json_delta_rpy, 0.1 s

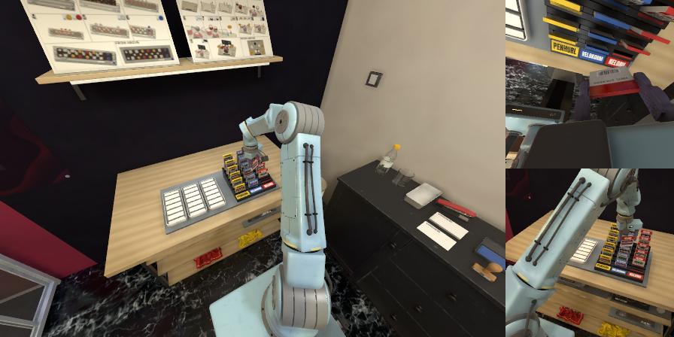R 598 -146 203, -2 0 -100, 48 -88 -1, 57. Base. Camera 15 146 740, 67 -35 -65, -46 -89 0

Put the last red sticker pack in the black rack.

{"arm": {"position": {"x": 1.6, "y": -15.9, "z": -10.3}, "rotation": {"roll": -0.1, "pitch": 0.1, "yaw": -6.0}, "grip": 0.76}}
